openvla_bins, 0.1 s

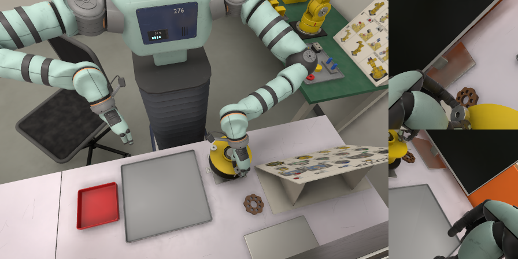R -211 24 664, -1 51 86, 55 72 -42, 20, tips 13 17 104, 13 62 106, 6 37 62. L 148 137 725, 0 50 87, -46 -77 44, 9, tips 14 -25 104, 13 -56 105, 6 -36 59. Base. Camera 832, 1 -50 -86

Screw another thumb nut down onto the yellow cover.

128 128 128 128 128 128 65 128 128 128 128 128 128 128 128 128 128 128 128 128 146 162 0 128 128 128 128 128 128 128 128 128 128 128 128
